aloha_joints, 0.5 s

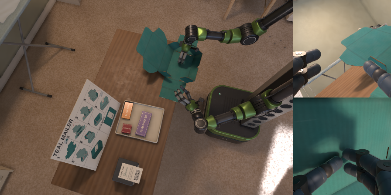R joints -18 22 79 -10 -100 -71, 594 -5 21, 9 51 -86, 0 86 51, 0, tips 0 -8 145, 12 9 147, -12 9 146. L joints 33 1 82 80 -95 -51, 557 258 128, 78 -54 31, -25 -73 -63, 60, tips 0 39 145, 12 -38 147, -12 -37 147. Torso joints 631. Base. Camera 602 766 1197, 11 -36 -93, -96 -27 -1
[0.575, 0.021, 1.440, 1.391, -1.663, -0.895, 0.47, 0.000, 0.039, 0.145, 0.012, -0.038, 0.147, -0.012, -0.037, 0.147, -0.314, 0.388, 1.375, -0.177, -1.746, -1.235, 0.00, 0.000, -0.008, 0.145, 0.012, 0.009, 0.147, -0.012, 0.009, 0.146, 0.631, 0.000, 0.000, 0.000]

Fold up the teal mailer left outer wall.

[0.367, -0.281, 1.281, 1.986, -1.227, -0.812, 0.47, 0.000, 0.039, 0.145, 0.012, -0.038, 0.146, -0.012, -0.038, 0.147, -0.314, 0.387, 1.349, -0.189, -1.729, -1.231, 0.28, 0.000, -0.042, 0.151, 0.012, 0.009, 0.147, -0.012, 0.009, 0.146, 0.630, 0.000, 0.000, 0.000]
